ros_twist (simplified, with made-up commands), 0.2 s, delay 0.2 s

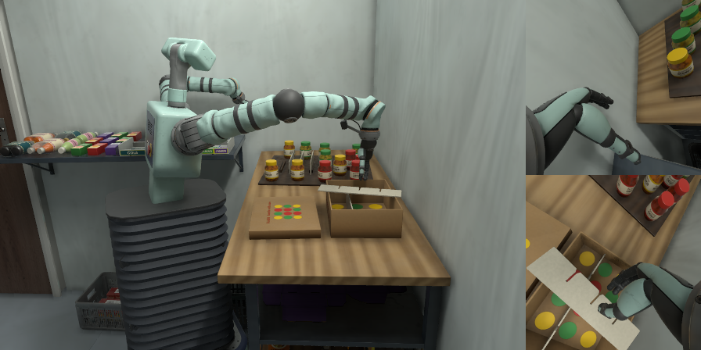R 546 -430 130, -43 -49 -76, 48 59 -65, 26, tips 13 20 104, 17 58 105, 4 60 105. L 475 434 172, 0 0 -100, -97 -25 0, 81, tips 13 10 103, 18 -89 104, 3 -90 105. Base. Camera -169 -1490 546, 32 89 -31, 93 -35 -4

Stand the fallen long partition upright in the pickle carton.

right_twist: {linear: {x: 0.029, y: 0.017, z: -0.004}, angular: {x: -0.44, y: 0.35, z: 0.03}}
right_gripper: {position: 0.021}
right_thumb: {thumb_x: 0.000, thumb_y: -0.004, thumb_z: 0.004}
right_index: {index_x: 0.000, index_y: 0.006, index_z: 0.005}
right_middle: {middle_x: 0.000, middle_y: 0.003, middle_z: 0.000}
left_twist: {linear: {x: 0.000, y: 0.000, z: 0.000}, angular: {x: 0.00, y: 0.00, z: 0.00}}
left_gripper: {position: 0.081}
left_thumb: {thumb_x: 0.000, thumb_y: 0.000, thumb_z: 0.000}
left_index: {index_x: 0.000, index_y: 0.000, index_z: 0.000}
left_middle: {middle_x: 0.000, middle_y: 0.000, middle_z: 0.000}
cmd_vel: {linear: {x: 0.000, y: 0.000}, angular: {z: 0.00}}
